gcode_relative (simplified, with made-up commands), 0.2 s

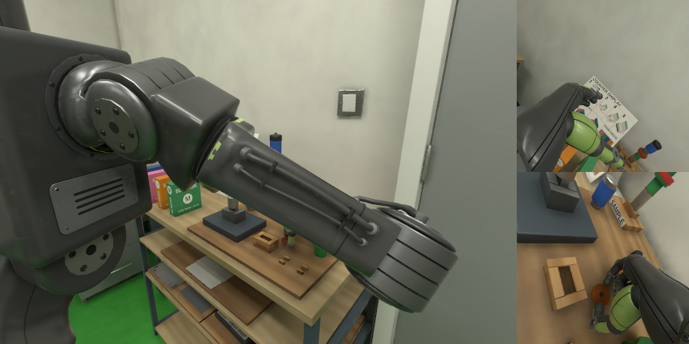R 436 -270 815, 0 -1 -100, 91 41 -1, 19, tips 17 21 107, 17 67 108, 6 44 66, -10 40 59, -21 40 53. L 429 298 1220, 53 -81 -25, -84 -54 -3, 96, tips 15 12 123, 21 -106 124, 4 -106 125, -13 -107 122, -28 -104 102. Base. Camera -175 -440 1213, 88 38 -29, 39 -92 -1

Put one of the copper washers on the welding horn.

T1 G91 G1 X0.6 Y1.2 Z29.9 A0.0 B0.2 C-1.4 S4.4
T2 G91 G1 X0.3 Y-0.1 Z-0.1
